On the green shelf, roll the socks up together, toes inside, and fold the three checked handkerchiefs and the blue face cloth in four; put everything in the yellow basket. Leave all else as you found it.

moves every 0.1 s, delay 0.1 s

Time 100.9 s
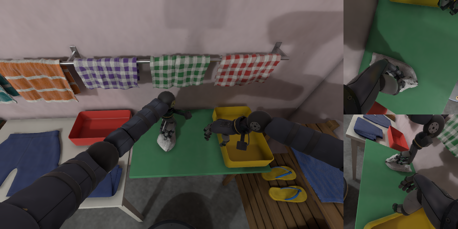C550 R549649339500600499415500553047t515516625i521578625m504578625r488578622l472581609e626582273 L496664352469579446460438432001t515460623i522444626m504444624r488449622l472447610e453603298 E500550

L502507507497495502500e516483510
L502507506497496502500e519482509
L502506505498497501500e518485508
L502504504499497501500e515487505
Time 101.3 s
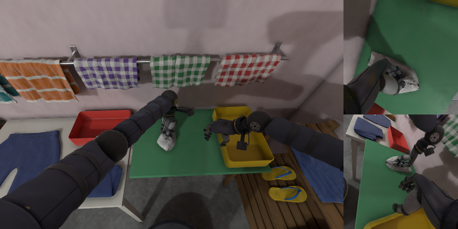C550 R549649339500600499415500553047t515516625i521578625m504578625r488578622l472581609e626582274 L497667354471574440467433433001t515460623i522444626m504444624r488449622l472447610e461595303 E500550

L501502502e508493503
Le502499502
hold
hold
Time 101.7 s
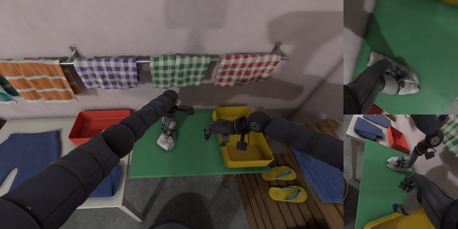C550 R549649339500600499415500553047t515516625i521578625m504578625r488578622l472581609e626582274 L497668356472573438470432433001t515460623i522444625m504444624r488449622l472447610e465592304 E500550

hold
hold
L500500501502500498500
L500500501505500497500t502486495i498511496
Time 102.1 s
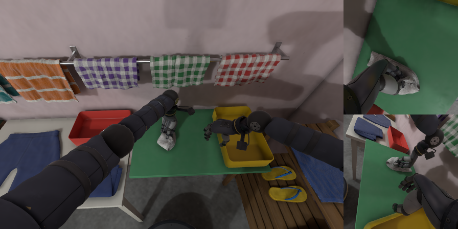C550 R549649339500600499415500553047t515516625i521578625m504578625r488578622l472581609e626582274 L497668356472574439469433433001t515460623i522444625m504444624r488449622l472447610e465592304 E500550

L499500501509500496500t502490497i499508497m500502499r500498500l500499500e468517495
L500500502511500495500t501500500i499500499m500497500r500492500l500494500
L501501501511500494500t501507502i500495500m500495501r500489500l500490500e469513493
L501500501512500494500t500508502r500492499
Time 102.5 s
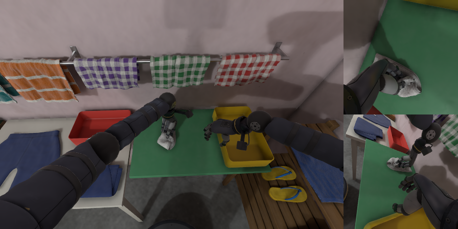C550 R549648339500600499415500553047t515516625i521578625m504578625r488578622l472581609e626582274 L498668357477583450465445424003t515461623i521443625m504442625r488445622l472444609e453598302 E500550

L501500501512500494500t500511501i500492500m500494501r500493500l500493500
L501500501512500494500t500505500i500497500m500497500r500497500
L500500501512500494500t500505500i500495500m500495500r500494500l500494500
L500500502512500494500t500502500i500498500m500497500r500497500l500496500
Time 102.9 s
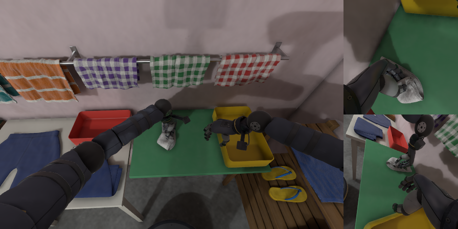C550 R549648339500600499415500553047t515516625i521578625m504578625r488578622l472581609e626582274 L499669358485593467461464415019t515471625i521436625m504437625r488437622l472435610e442604297 E500550

L501500502512500494500t500505500i500495500m500494500r500494500l500494500
L501500501512500494500t500503500i500497500m500497500r500497500l500497500
L500500501512500494500t500505500i500495500m500495500r500494500l500495500
L500499501512500494500t500503500i500497500m500498500r500497500l500498500
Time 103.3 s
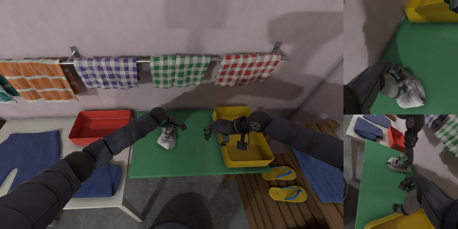C550 R549648339500600499415500553047t515516625i521578625m504578625r488578622l472581609e626582274 L499669360493599485459484410028t515475625i521432625m504431625r488431622l472429610e434609292 E500550

L500497501511500495500t500504500i500496500m500496500r500496500l500496500
L500496500509500496500t500503500
L500493500505500497500
L500491499503500498500
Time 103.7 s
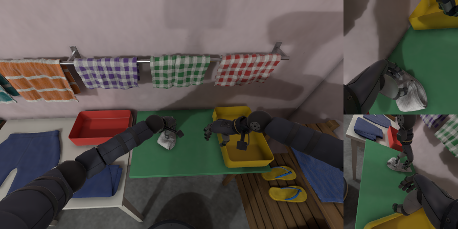C550 R549648339500600499415500553047t515516625i521578625m504578625r488578622l472581609e626582274 L500667360500600500458500409037t515479625i521427625m504427625r487427622l472425610e429612286 E500550

L500490499502500499500
L499491499502500499500
L499490499502500499500
L499491499502500499500
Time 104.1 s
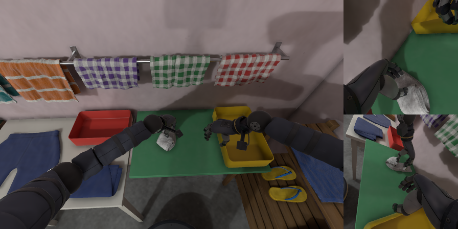C550 R549648339500600499415500553047t515516625i521578625m504578625r488578622l472581609e626582274 L499663360502600504458505409037t515479625i521427625m504427626r487426622l472425610e426612285 E500550

L500492499
L500494499501500500500
hold
hold
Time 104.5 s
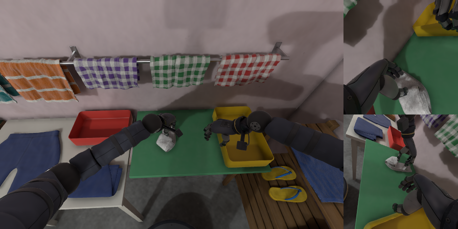C550 R549648339500600499415500553047t515516625i521578625m504578625r488578622l472581609e626582274 L499660360503600506458507409037t515479625i521427625m504427626r487426622l472425610e425612285 E500550

hold
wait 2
L498500496500502500500
L496501491500504500500i500499500m500499500r500499500l500499500
L493502486500506499500
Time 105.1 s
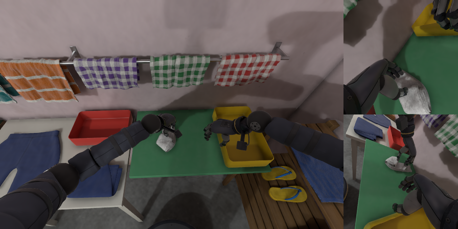C550 R549649339500600499415500553047t515516625i521578625m504578625r488578622l472581609e626582273 L499660359503600506456507410037t515479625i521427625m504427626r487426622l472425610e424612284 E500550

L490503482500508499500
L490502481500509500500
L491503481500509500500t500501500
L492504482500509500500e480493495
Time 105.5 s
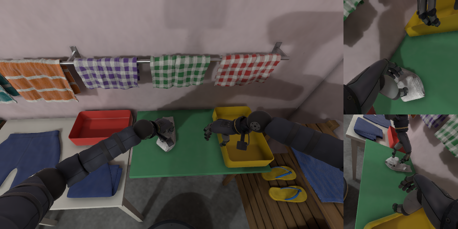C550 R549648339500600499415500553047t515516625i521578625m504578625r488578622l472581609e626582274 L495661351504600506446507416039t515480625i521426626m504426626r487426622l472424610e417612280 E500550

L492504485500509500500e482493496
L493505489501506499500e487497493
L496507491502503497500
L497508495504501496500
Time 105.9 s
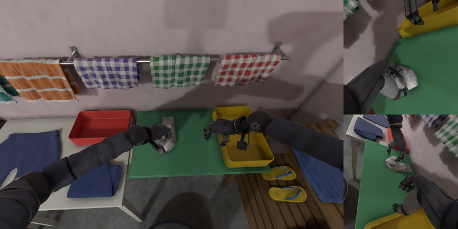C550 R549649339500600499415500553047t515516625i521578625m504578625r488578622l472581609e626582273 L492663345506600507437509423039t515480625i521426626m504426626r487426622l472424610e409610277 E500550

L499509498505500496500
L500509499505500496500
L499510500504500496500
L499510500504500496500
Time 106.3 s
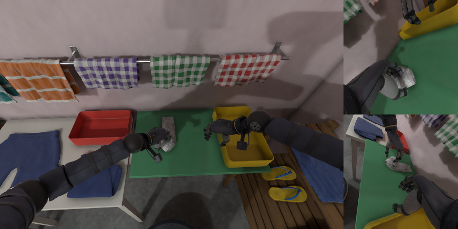C550 R549649339500600499415500553047t515516625i521578625m504578625r488578622l472581609e626582274 L492667344512598514437518424039t515480625i521426626m504426626r487426622l472424610e407612272 E500550

L499509500505500497500
L499508499504500497500
L500506499503500498500
hold
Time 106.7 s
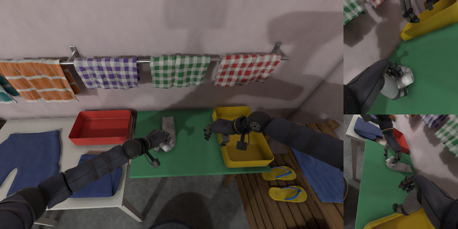C550 R549649339500600499415500553047t515516625i521578625m504578625r488578622l472581609e626582274 L492671344517597520438526426039t515480625i521426626m504426626r487425622l472424610e407615268 E500550

hold
hold
Lt501500500
hold
Lt501501500
L500501500
hold
Lm500499500
hold
hold
Lt501501500
Lm500500499
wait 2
L501501501500500499500t501498500i500502500r500506500l500505500
L501502501501500498500t501493499i500504499m500501500
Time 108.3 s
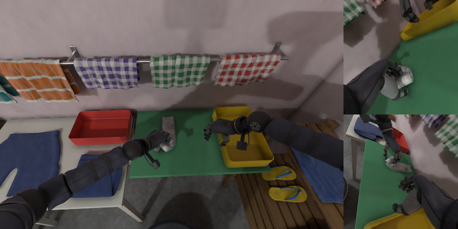C550 R549649339500600499415500553047t515516625i521578625m504578625r488578622l472581609e626582274 L492671344517596520438526426040t515480624i521426626m504425624r487425622l472424610e408615267 E500550

L501502501502500498500t501486498i500507499m500503500
L501501501t501487498i500507499m500503500l500502500
L502501501502500499500t501486497i499508499m500505500r500502500l500502500
L501501501502500498500t501487496i499509498m500506499r500503500l500504500
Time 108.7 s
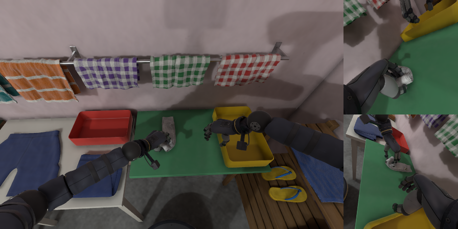C550 R549649339500600499415500553047t515516625i521578625m504578625r488578622l472581609e626582274 L492672345519596522439529426024t516469623i521432625m504428624r487431622l472429610e408616267 E500550

L501500501m500506499r500504500l500505500
L501500501501500499500t500495499i500506499r500504500l500505500
L501500501t500498500m500503500r500504500
L501500501t500496499
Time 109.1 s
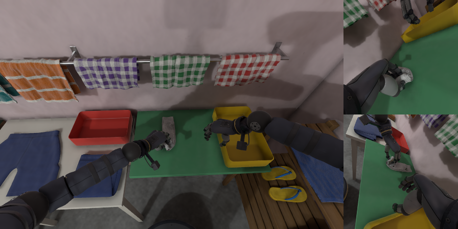C550 R549649339500600499415500553047t515516625i521578625m504578625r488578622l472581609e626582274 L493672346521595524440532427010t516460620i520437624m504434623r487435622l472434610e408616266 E500550

L501500502i500506499m500503500r500503500l501502500
L501500502499500501500t500494498m500503500l501503500
L501500501t501493498i500507498m500503500r500502500
L501501501499500501500t501492498i500507498m500503500r500502500
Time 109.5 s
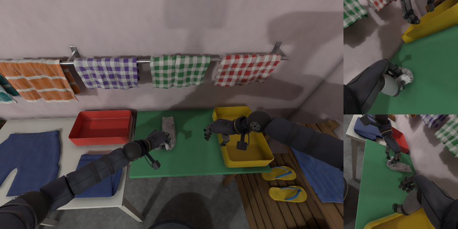C550 R549649339500600499415500553047t515516625i521578625m504578625r488578622l472581609e626582274 L493672346521595524439532427008t516461621i521439624m504436624r487439622l473437610e409616267 E500550

L501501501498500501500t501491497i500508497l500501500
L501500501498500501500t501490497m500503499r500502500l500501500
L501500501498500502500i500509498m500504499l500502500
L501500501497500503500
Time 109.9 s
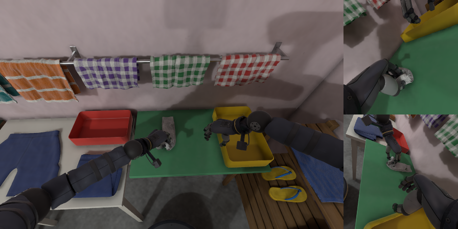C550 R549649339500600499415500553047t515516625i521578625m504578625r488578622l472581609e626582274 L494672347519596522439529426007t516460621i521439624m504438624r487440622l473439610e409616268 E500550

L501499501497500503500t501490496r500501500
L500500501497500502500t500489496i499510497m500504499r500502500l500501500
L500500501497500502500
L500500500497500503500t501488496l500501500
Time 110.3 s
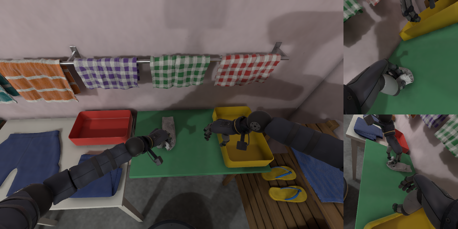C550 R549649339500600499415500553047t515516625i521578625m504578625r488578622l472581609e626582274 L494671347516597518438524425006t516460622i521439625m504439624r487442622l473440610e410615271 E500550

L501500500497500503500i499510497m500504499r500502500l500501500
L501500501497500502500i499511497l500501500
L500500501497500502500t501487495l500501500
L500500500497500503500m501504498l500501500
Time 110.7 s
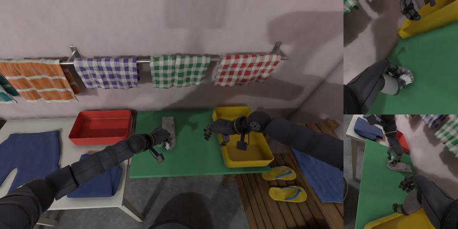C550 R549649339500600499415500553047t515516625i521578625m504578625r488578622l472581609e626582274 L494671347512598514437518424006t516460622i521440625m504439625r487444622l473441610e411613274 E500550

L500500500t501486495i500511496m501505499l500501500
Lr500501500
Ll500501500
Lt501485494i499512496m500505498r500502500
Ll500501500
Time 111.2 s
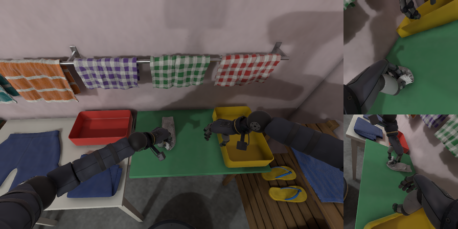C550 R549649339500600499415500553047t515516625i521578625m504578625r488578622l472581609e626582274 L494671347509599511437514424006t516461623i521440625m504440625r487445622l473443610e411613275 E500550

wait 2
L500500498499499500500
L500498495
L501497491500498500500
L501496487500497501500
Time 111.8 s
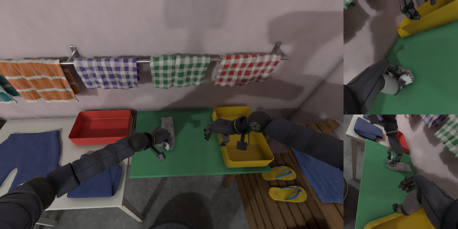C550 R549649339500600499415500553047t515516625i521578625m504578625r488578622l472581609e626582274 L494670346509599510437514423005t516461623i520440626m504441625r487445622l473444610e411613274 E500550

L501497484499497501500
L501498482499497500500
L501499480499496500500
L501499479500496501500
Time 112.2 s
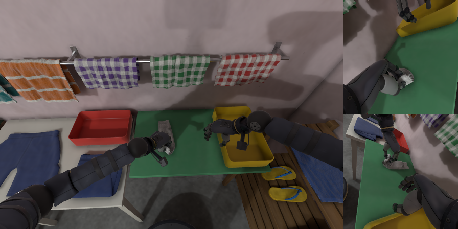C550 R549649339500600499415500553047t515516625i521578625m504578625r488578622l472581609e626582274 L494669339508599510441513420005t516461623i520440626m504441625r487446622l473444610e410616269 E500550

L502499479500496501500
L502499479499496500500
L502499479499497500500l500501500
L501500480499497501500
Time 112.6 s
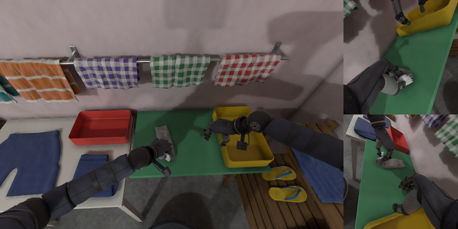C550 R549649339500600499415500553047t515516625i521578625m504578625r488578622l472581609e626582274 L495669330507599510446512417005t516461623i520440626m504441625r487446622l473444610e410619262 E500550

L500500484499497501500
L501500488
L501500494500499500500
hold
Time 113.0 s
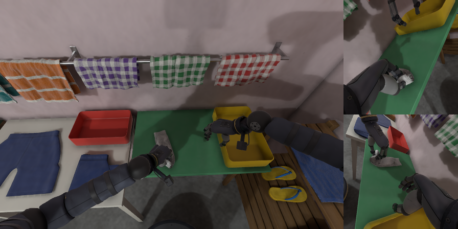C550 R549649339500600499415500553047t515516625i521578625m504578625r488578622l472581609e626582274 L495669322506599509449511414005t516461623i520440626m504441625r487446622l473445610e410621256 E500550

hold
L500498502498499501500e501498508
L500496503495498503500
L501494505492498504500
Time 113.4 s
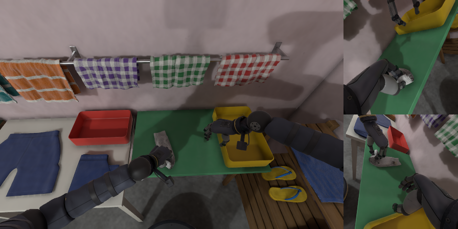C550 R549649339500600499415500553047t515516625i521578625m504578625r488578622l472581609e626582274 L495668322505600508450509414005t516461623i520440626m504441625r487446622l473445610e411621257 E500550

L502493506490497505500
L502493507490496506500
L502494507490496506500i500512496
L502495508490496505500m500505498
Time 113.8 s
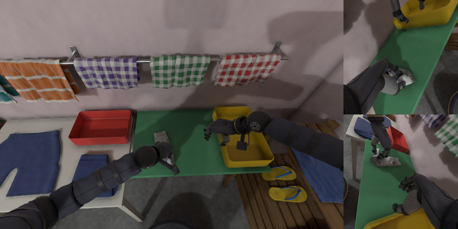C550 R549649339500600499415500553047t515516625i521578625m504578625r488578622l472581609e626582274 L496666324498600494454494411005t516461623i520440626m504441625r487446622l473445610e416620265 E500550

L502496509490495505500
L502496509490495505500t501484494
L502497509490495504500
L502498509490494504500i499512496r500501499
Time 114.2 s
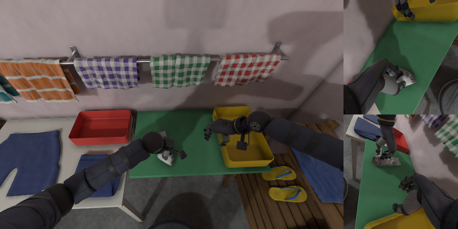C550 R549648339500600499415500553047t515516625i521578625m504578625r488578622l472581609e626582274 L496664327491597478462476411005t516461623i521441626m504441625r487446622l473445610e423619273 E500550

L501498509490494504500
L501498507492496504500
L501498505495497503500
hold
